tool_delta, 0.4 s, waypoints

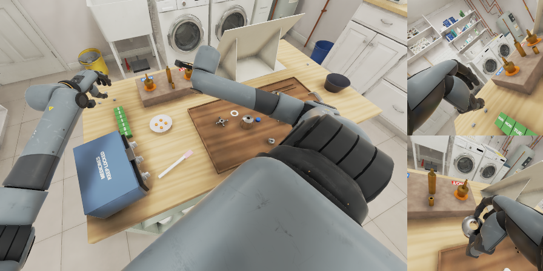R -19 479 572, -18 98 2, 22 2 98, 26, tips 16 18 109, 27 76 110, 6 45 63, -14 42 56. L -389 441 510, 4 89 46, -8 47 -88, 32, tips 17 -23 124, 26 -71 125, 6 -71 124, -15 -71 121. Base. Head -40 57. Camera 589, 0 83 55, 100 0 0

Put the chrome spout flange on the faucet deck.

R583534484512498445485t504520493i499482491m500500500r500500500 L500500500500500500501t500500500i500500500m500501500r500500500 B500500500
